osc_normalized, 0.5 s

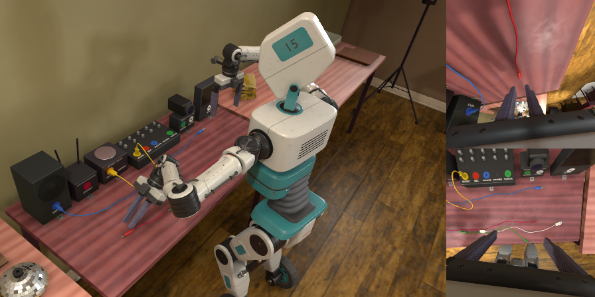R 372 26 298, 0 0 -100, 0 -100 0, 128. L 252 597 64, -3 70 -71, -100 -4 0, 25. Base. Camera -583 1074 1180, 52 -59 -61, -68 -72 11

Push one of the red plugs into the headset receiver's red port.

[0.000, 0.000, 0.000, 0.000, 0.000, 0.000, -1.00, -0.002, 0.009, -0.140, -0.014, -0.001, -0.015, 0.60, 0.000, 0.000, 0.000]
